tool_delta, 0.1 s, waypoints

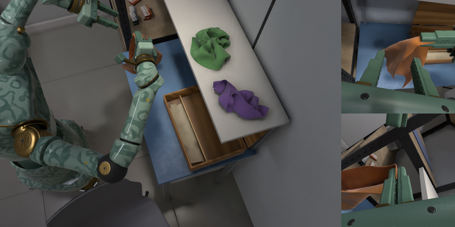R -114 788 633, -23 17 96, 24 -94 23, 2. L -194 760 681, 78 63 6, 8 0 -100, 44. Base. Camera 1144, 0 92 40, 100 0 0

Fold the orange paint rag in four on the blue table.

R499500500500500500499 L487500504495505503502 B500500500
